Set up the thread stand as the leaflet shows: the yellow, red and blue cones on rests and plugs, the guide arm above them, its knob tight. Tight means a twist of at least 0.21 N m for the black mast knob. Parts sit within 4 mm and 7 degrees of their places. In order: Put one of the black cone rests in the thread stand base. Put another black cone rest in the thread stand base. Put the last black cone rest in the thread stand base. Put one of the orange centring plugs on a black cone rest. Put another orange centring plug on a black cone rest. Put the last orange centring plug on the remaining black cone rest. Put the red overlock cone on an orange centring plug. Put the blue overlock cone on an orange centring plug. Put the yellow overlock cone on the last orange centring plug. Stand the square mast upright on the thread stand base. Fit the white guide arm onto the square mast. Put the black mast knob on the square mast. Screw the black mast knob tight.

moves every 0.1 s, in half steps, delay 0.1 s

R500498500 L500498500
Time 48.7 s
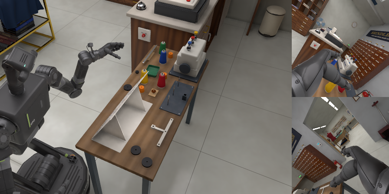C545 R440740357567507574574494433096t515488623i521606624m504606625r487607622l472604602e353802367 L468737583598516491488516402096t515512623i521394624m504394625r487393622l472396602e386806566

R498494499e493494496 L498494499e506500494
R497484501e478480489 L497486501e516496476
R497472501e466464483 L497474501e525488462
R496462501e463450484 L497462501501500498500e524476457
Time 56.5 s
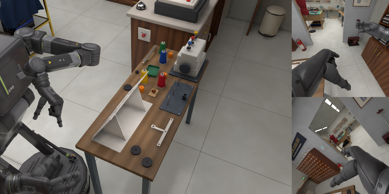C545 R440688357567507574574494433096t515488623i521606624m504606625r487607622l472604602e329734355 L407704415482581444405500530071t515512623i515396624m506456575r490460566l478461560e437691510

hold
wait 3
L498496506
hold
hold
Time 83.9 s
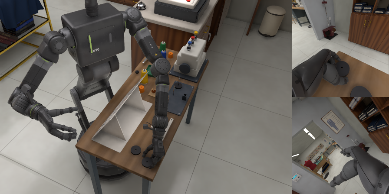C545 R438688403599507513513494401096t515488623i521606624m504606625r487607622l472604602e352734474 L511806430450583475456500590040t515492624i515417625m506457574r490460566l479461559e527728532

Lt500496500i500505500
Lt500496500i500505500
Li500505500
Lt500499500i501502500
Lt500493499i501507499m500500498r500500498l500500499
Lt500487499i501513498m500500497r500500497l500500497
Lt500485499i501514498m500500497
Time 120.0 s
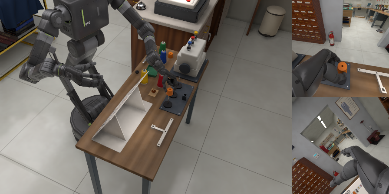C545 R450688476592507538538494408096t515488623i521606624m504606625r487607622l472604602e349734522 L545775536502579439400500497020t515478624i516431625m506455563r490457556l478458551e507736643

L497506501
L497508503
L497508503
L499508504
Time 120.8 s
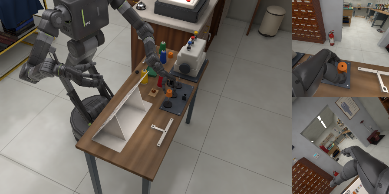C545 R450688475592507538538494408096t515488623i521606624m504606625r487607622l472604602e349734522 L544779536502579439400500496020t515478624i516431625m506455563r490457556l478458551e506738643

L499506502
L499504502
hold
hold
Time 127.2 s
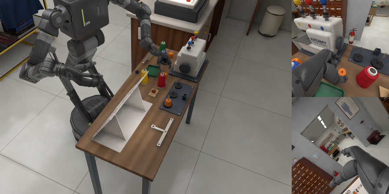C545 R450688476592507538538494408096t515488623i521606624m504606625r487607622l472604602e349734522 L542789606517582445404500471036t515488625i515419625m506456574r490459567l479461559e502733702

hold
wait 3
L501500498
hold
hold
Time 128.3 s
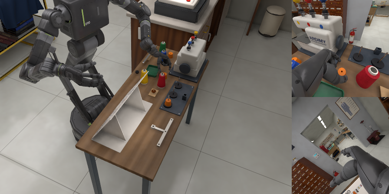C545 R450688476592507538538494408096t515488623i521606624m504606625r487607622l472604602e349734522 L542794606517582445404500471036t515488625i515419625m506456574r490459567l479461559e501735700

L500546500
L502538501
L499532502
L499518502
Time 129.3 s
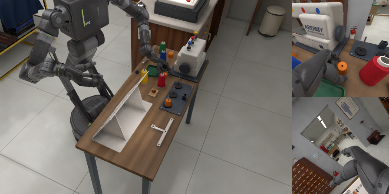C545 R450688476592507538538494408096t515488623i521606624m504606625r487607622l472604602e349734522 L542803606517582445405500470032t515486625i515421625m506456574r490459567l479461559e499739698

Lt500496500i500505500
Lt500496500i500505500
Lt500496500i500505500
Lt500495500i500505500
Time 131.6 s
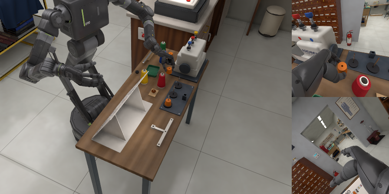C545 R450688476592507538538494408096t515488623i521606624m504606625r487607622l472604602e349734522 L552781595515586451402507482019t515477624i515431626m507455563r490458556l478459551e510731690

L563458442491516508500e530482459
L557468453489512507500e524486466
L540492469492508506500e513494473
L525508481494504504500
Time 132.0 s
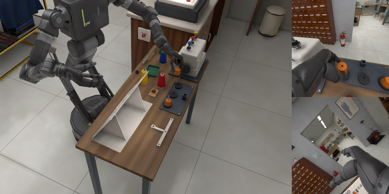C545 R450688476592507538538494408096t515488623i521606624m504606625r487607622l472604602e349734522 L564774583506584445400502492019t515477624i515431626m507455562r490458556l478459551e515728683

L511514493497502503500
hold
hold
hold
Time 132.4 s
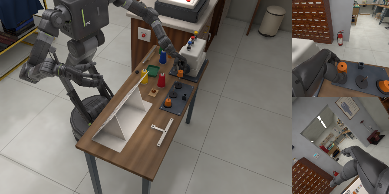C545 R450688476592507538538494408096t515488623i521606624m504606625r487607622l472604602e349734522 L566776581503583444400499493019t515477624i515431626m507455562r490458556l478459551e515729682

L499498502
hold
L499502502
L499508502
L497510501
L497510501
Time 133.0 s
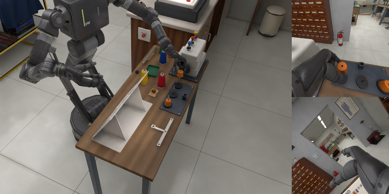C545 R450688476592507538538494408096t515488623i521606624m504606625r487607622l472604602e349734522 L566777581503583444400499493019t515477624i515431626m507455562r490458556l478459551e515729682

L497508501
L499510502
L499510502
L499510502
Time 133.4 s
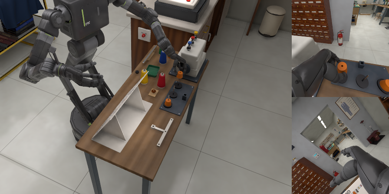C545 R450688476592507538538494408096t515488623i521606624m504606625r487607622l472604602e349734522 L566779581503583444400499493019t515477624i515431626m507455562r490458556l478459551e514730682

hold
hold
hold
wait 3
L499498504
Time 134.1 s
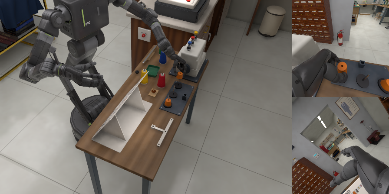C545 R450688476592507538538494408096t515488623i521606624m504606625r487607622l472604602e349734522 L565780581503583444400500493019t515477624i515431626m507455562r490458556l478459551e514731681

hold
hold
hold
L499518502
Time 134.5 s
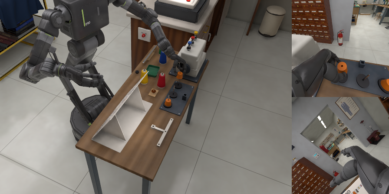C545 R450688476592507538538494408096t515488623i521606624m504606625r487607622l472604602e349734522 L565780582504583444400500493019t515477624i515431626m507455562r490458556l478459551e514731682

L499538502
L499554502
L499554502
L499554502
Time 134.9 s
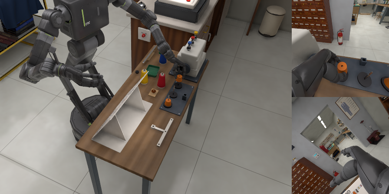C545 R450688476592507538538494408096t515488623i521606624m504606625r487607622l472604602e349734522 L565788582503583444400499493019t515477624i515431626m507455562r490458556l478459551e512733680

L499548502e490514486
L499536502
L499524502
hold
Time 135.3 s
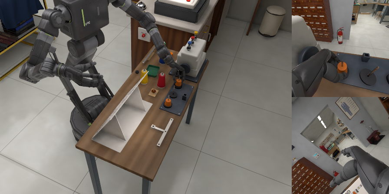C545 R450688476592507538538494408096t515488623i521606624m504606625r487607622l472604602e349734522 L565798581503583444400499493019t515477624i515431626m507455562r490458556l478459551e509737677

L499502502
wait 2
Lt500492498i501509498
Lt499500500i500501500
Lt500501500i500499500
Lt500501500i500498500
Lt500502500i500498500
Lt500503500i500498500
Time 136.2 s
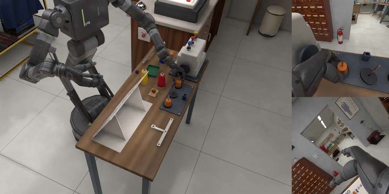C545 R450688476592507538538494408096t515488623i521606624m504606625r487607622l472604602e349734522 L565798581503583444400500493022t515479625i515428626m507455562r490458556l478459551e509737677

Lt500508500i500492500m500501504r500502502l500501501
Lt500506500m500501506r500502506l500502505
Lm500499507
Lm500500506l500501503
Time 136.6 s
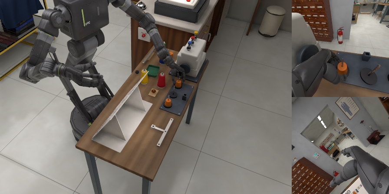C545 R450688476592507538538494408096t515488623i521606624m504606625r487607622l472604602e349734522 L565798582503583444400500493032t514485625i514421626m507456567r490460560l478460554e509737677

Lm500500505r500500502l501500502
Lm500501504r500500502
Ll501500502
Lr500500502l500500502
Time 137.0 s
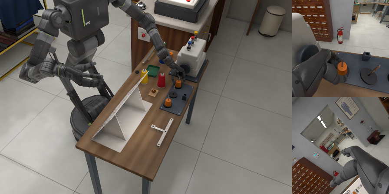C545 R450688476592507538538494408096t515488623i521606624m504606625r487607622l472604602e349734522 L565798582503583444400500493033t514486625i514420626m507457574r490460564l479461558e509737677

Lr500500502
hold
hold
Ll501500501
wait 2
L499466502497502501500t501502500i501498500
L499432502497506501500
L501402503495512503500
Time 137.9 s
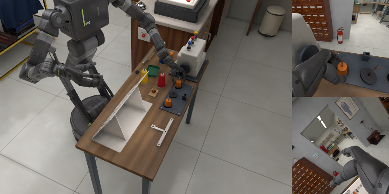C545 R450688476592507538538494408096t515488623i521606624m504606625r487607622l472604602e349734522 L565794581503582443400499494034t515487625i515419626m507457574r490460566l479461560e511735679

L496394505494520506500t500501500e537438541
L497386510494524506500e538426546
L495384515494526506500e533424548
L495388522494528504500e524426550
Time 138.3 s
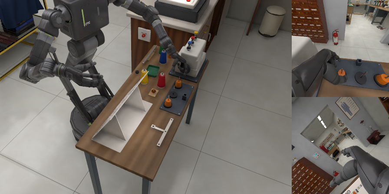C545 R450688476592507538538494408096t515488623i521606624m504606625r487607622l472604602e349734522 L564773582492580440400496507036t515488625i515418626m507457574r490460566l479461560e517722688

L496392530494528504500e519424552
L498396546495530503500
L502400559496530501500
L505414575496530499500
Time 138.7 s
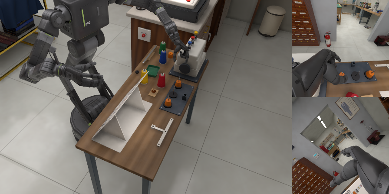C545 R450688476592507538538494408096t515488623i521606624m504606625r487607622l472604602e349734522 L563752590479578441404495527036t515488625i515418626m507457574r490460566l479461560e520707700

L508428587496530499500
L510444598499530497500
L510458606499530496500
L509478610500528494500
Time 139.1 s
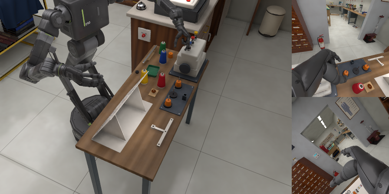C545 R450688476592507538538494408096t515488623i521606624m504606625r487607622l472604602e349734522 L564739605470577444410496544036t515488625i515418626m507457574r490460566l479461560e516698710

L508492612501528492500
L507510609502528492500
L504526606505528491500
L500542599505526491500
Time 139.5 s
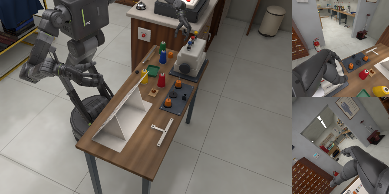C545 R450688476592507538538494408096t515488623i521606624m504606625r487607622l472604602e349734522 L566738630463580452421501562036t515488625i515418626m507457574r490460566l479461560e508688722

L495556593505524491500
L490568583507524492500
L488578576507524490500
L487584567509522490500
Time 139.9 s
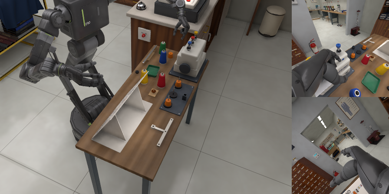C545 R450688476592507538538494408096t515488623i521606624m504606625r487607622l472604602e349734522 L565748647461583461431502573036t515488625i515418626m507457574r490460566l479461560e506686724

L485590560509520490500
L483594553509518492500
L482598549507516492500
L482596543507514492500
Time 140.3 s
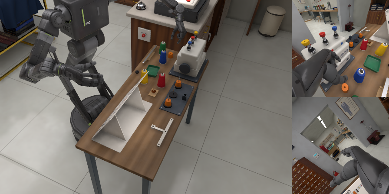C545 R450688476592507538538494408096t515488623i521606624m504606625r487607622l472604602e349734522 L562769662462588472444502583036t515488625i515418626m507457574r490460566l479461560e507692722

L483594534509514492500
L489576522506510494500
L492558512506508496500
L496530505
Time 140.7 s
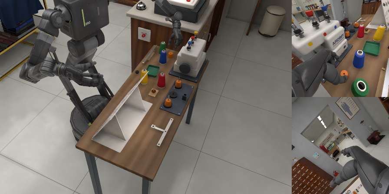C545 R450688476592507538538494408096t515488623i521606624m504606625r487607622l472604602e349734522 L559787668464591479451501587036t515488625i515418626m507457574r490460566l479461560e508700720

hold
hold
hold
hold
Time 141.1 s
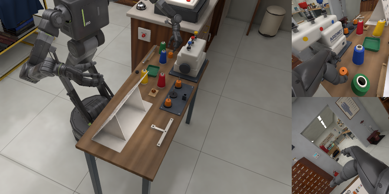C545 R450688476592507538538494408096t515488623i521606624m504606625r487607622l472604602e349734522 L558790669464591480452500588036t515488625i515418626m507457574r490460566l479461560e508701719

hold
L501498496
hold
hold
hold
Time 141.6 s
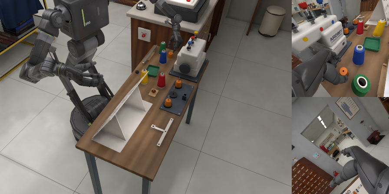C545 R450688476592507538538494408096t515488623i521606624m504606625r487607622l472604602e349734522 L559790668465591481452500588036t515488625i515418626m507457574r490460566l479461560e508701719

L501520498
L501542498
L499552497499500502500
L501546498
L499538497e495544484
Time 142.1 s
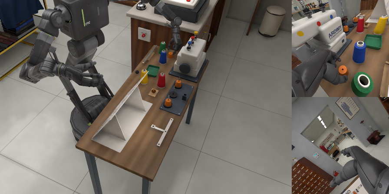C545 R450688476592507538538494408096t515488623i521606624m504606625r487607622l472604602e349734522 L559796668464591480452500588036t515488625i515418626m507457574r490460566l479461560e508707716

L498530499
L497518501
hold
hold
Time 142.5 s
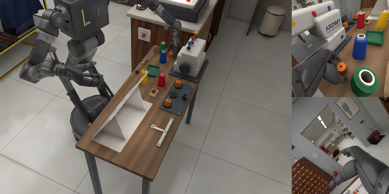C545 R450688476592507538538494408096t515488623i521606624m504606625r487607622l472604602e349734522 L559803668464591480452500588036t515488625i515418626m507457574r490460566l479461560e508714714

hold
Lt500495500i500505500
hold
Lt500495500i500505500
Lt500496500i500506500
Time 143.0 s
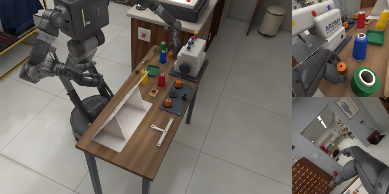C545 R450688476592507538538494408096t515488623i521606624m504606625r487607622l472604602e349734522 L559803668464591480452500588030t515484625i515423626m507457574r490460566l479461560e508714713

Lt500496500i500506500
Lt500496500i500506500
Lt500496500i500506500
Lt500495500i500506500
